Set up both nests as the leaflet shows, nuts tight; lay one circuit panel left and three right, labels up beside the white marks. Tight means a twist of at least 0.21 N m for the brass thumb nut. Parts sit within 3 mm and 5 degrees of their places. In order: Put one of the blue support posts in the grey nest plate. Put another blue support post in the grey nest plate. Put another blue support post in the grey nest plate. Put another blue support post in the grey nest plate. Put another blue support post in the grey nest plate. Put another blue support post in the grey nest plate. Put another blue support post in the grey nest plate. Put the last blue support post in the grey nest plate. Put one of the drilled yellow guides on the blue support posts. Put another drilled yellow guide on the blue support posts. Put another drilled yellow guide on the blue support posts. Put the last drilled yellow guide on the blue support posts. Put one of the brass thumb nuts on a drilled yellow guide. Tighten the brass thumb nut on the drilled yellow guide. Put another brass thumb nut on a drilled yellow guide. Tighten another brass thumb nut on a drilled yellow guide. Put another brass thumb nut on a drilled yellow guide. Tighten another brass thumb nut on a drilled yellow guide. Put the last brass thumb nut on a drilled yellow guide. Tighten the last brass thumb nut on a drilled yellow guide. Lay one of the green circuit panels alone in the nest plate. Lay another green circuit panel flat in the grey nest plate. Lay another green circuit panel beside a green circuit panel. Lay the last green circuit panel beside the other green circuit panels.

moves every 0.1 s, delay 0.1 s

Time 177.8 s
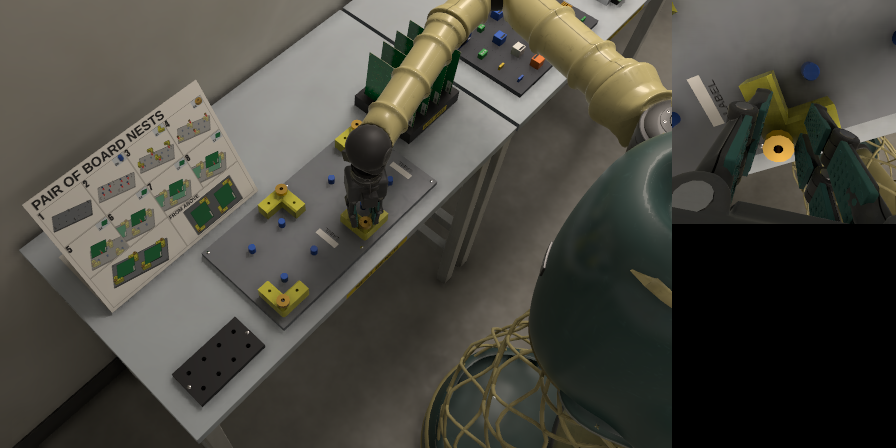C560 R513817442500600499598500518034e582745540

R507500467e479508487
R514499484
R510499509
R501500532e528497516
R493501531
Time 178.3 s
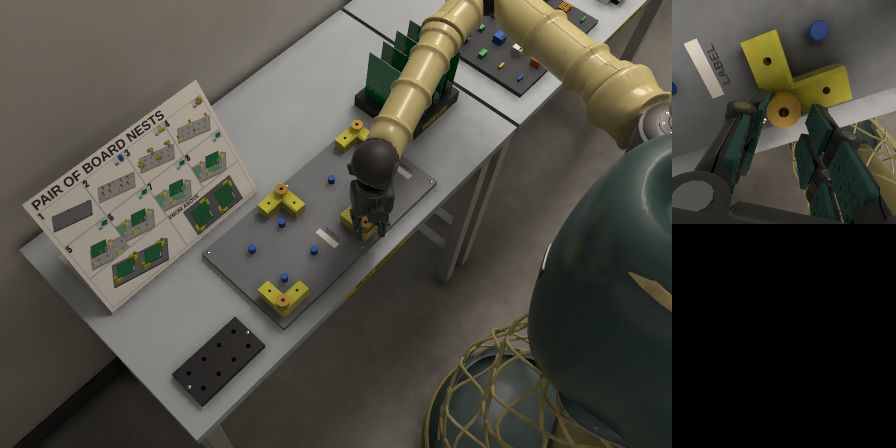C560 R516817435500600500598500519036e577746538

R487501516500501499500
R489500490
R498499467e474505485
R507499467
R513500484
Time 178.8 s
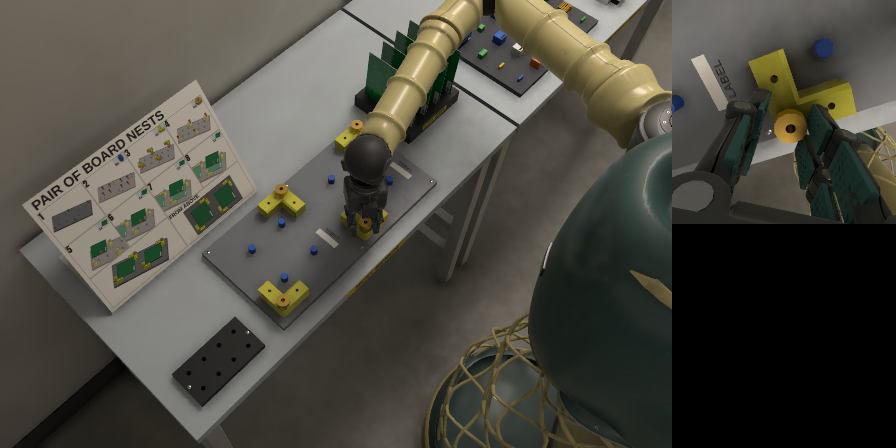C560 R514818434501600500598499518035e577746538

R510500509
R502500532e528497516
R493500531e522500512
R487499515e503501501
R490499490e484501491
